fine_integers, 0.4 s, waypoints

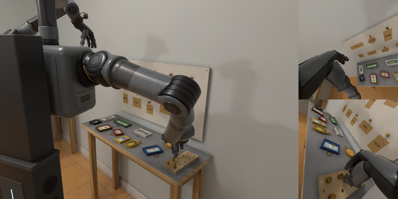R 374 -426 65, 11 3 -99, 94 32 11, 17, tips 17 30 123, 25 63 125, 6 63 125, -13 40 67. L 503 168 585, 0 0 -100, -100 0 0, 96, tips 17 13 122, 29 -106 123, 6 -107 125, -18 -107 121. Base. Camera -539 -595 596, 91 32 -26, 34 -94 2
37385,-42555,6498,17857,24962,1284,1684,1656,2996,12338,2498,6325,12486,560,6334,12467,-1311,4023,6659,50317,16797,58488,22217,-22210,-4,9600,1691,1266,12195,2906,-10597,12349,560,-10689,12459,-1799,-10703,12099,0,0,0

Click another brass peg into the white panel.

37153,-42302,5658,17834,24958,1268,1718,1647,2963,12376,2474,6347,12490,560,6335,12462,-1312,4023,6669,50321,16815,58481,22213,-22209,-1,9600,1691,1266,12195,2906,-10597,12349,560,-10689,12459,-1799,-10703,12099,4,0,0
